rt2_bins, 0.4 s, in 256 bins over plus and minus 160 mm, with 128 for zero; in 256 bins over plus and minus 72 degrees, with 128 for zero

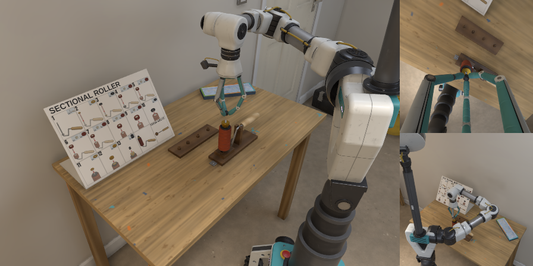R 405 -156 986, 0 0 -100, -43 -90 0, 11, tips 0 -12 198, 10 6 198, -10 6 198. Base. Camera 240 731 1555, 23 -77 -59, -96 -29 1

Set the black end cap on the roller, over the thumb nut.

0 128 128 114 128 128 128 255 128 128 128 128 128 128 128 128 128 128 128 128
